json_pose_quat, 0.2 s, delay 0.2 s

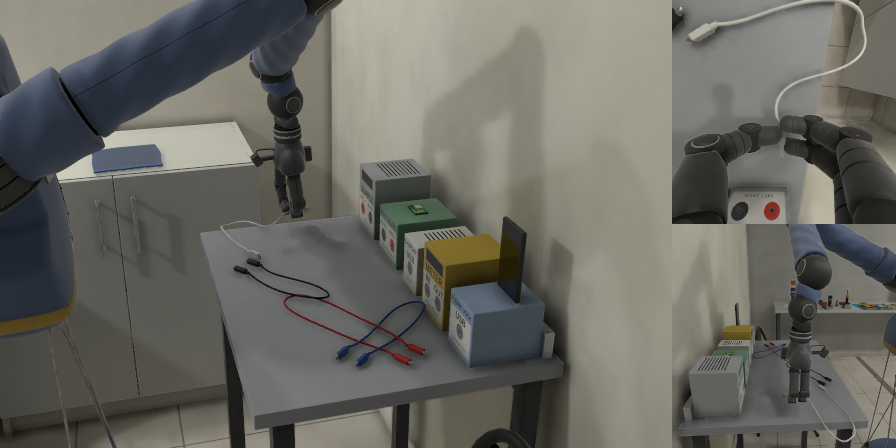R 660 173 50, 5 4 -100, 8 100 4, 0, tips 0 -14 159, 15 4 160, -15 10 161. Camera 181 -1455 778, 31 86 -41, 94 -34 0
{"arm": {"position": [0.660, 0.173, 0.050], "rotation": [0.026, 0.039, 0.999, 0.019], "gripper": 0.000, "thumb": [0.000, -0.014, 0.159], "index": [0.015, 0.004, 0.160], "middle": [-0.015, 0.010, 0.161]}}

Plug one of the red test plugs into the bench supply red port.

{"arm": {"position": [0.659, 0.172, 0.049], "rotation": [0.026, 0.045, 0.998, 0.019], "thumb": [0.000, -0.003, 0.153], "index": [0.015, -0.003, 0.156], "middle": [-0.015, 0.001, 0.156]}}
